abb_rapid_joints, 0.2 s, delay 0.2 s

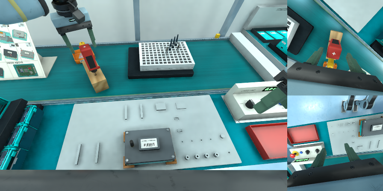R joints 143 70 -89 134 -68 101 -124, 345 -294 277, 1 0 -100, -17 98 -1, 59. L joints 129 28 -94 61 -83 95 -118, 646 240 227, -1 0 -100, -49 87 1, 75. Torso joints 375. Base. Head 0 54. Camera 198 0 517, 58 0 -81, 0 -100 0
T_ROB_R: MoveAbsJ [143.5,70.3,-88.8,134.1,-67.7,101.3,-124.0], vmax, fine, tool0;
T_ROB_R: g_MoveTo 59.3;
T_ROB_L: MoveAbsJ [129.2,27.7,-94.2,60.6,-82.6,95.0,-117.7], vmax, fine, tool0;
T_ROB_L: g_MoveTo 74.9;
Set_torso [375.5];
Set_base [0.0,0.0,0.0];
Set_head [0.1,54.3];

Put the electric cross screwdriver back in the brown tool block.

T_ROB_R: MoveAbsJ [143.5,70.3,-88.8,134.1,-67.6,101.3,-123.8], vmax, fine, tool0;
T_ROB_L: MoveAbsJ [135.9,31.8,-94.1,68.9,-78.0,99.4,-112.8], vmax, fine, tool0;
Set_base [-0.2,0.0,0.0];
